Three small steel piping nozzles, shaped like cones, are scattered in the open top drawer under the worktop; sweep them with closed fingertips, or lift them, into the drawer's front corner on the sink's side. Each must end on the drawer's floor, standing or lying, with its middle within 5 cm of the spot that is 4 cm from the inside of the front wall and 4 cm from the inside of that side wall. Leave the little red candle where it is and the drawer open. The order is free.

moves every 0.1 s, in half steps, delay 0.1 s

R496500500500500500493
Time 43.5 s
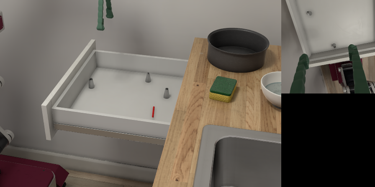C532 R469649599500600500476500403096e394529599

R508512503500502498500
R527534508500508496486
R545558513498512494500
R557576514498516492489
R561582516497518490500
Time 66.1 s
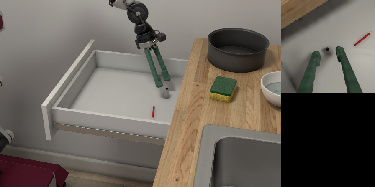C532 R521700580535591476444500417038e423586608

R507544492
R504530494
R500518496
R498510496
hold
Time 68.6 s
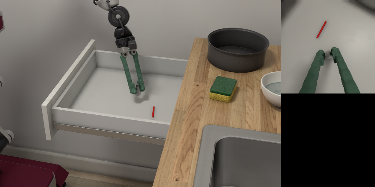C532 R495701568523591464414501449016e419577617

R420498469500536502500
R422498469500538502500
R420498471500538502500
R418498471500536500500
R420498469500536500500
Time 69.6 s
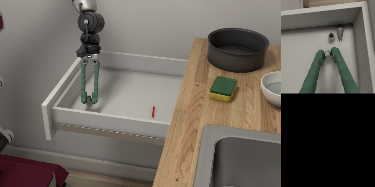C532 R453702552495591458401500514016e416572622

R467528488500514502500
R482526495500508500500
R492520499
R496514498500500500512
R498508500
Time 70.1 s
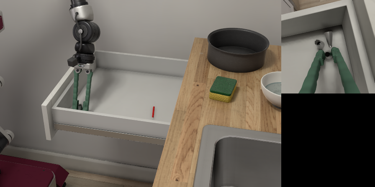C532 R447709550490591459403500524016e418577620

hold
hold
hold
hold
R498470504502500498503
R500440506502500498521
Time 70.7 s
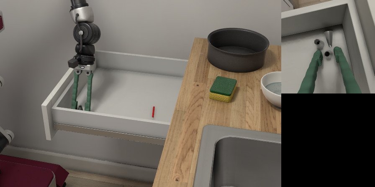C532 R447709550490591459403500523031e419578620

R504416508506500498500
R510404507510500499531
R516398505514502497500
R518400507518502497532
R514416507516500497500
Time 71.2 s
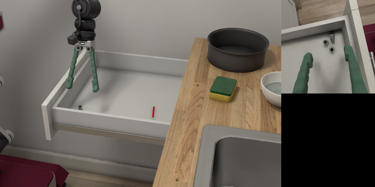C532 R451685552492594467403500524081e412558617

R512434503514500497500
R508464503
R502486502
R498498502
hold
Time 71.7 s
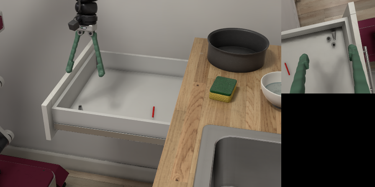C532 R454674553494597475403500524096e406546610

hold
hold
hold
hold
hold
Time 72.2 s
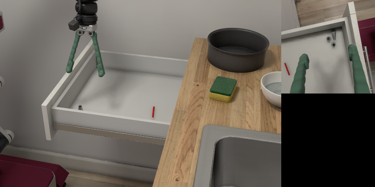C532 R454674553494597475403500524096e406546610

hold
hold
hold
hold
hold
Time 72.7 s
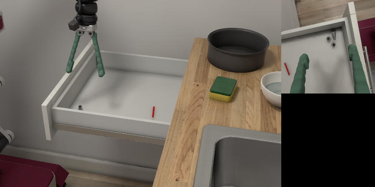C532 R454674553494597475403500524096e406546610

done
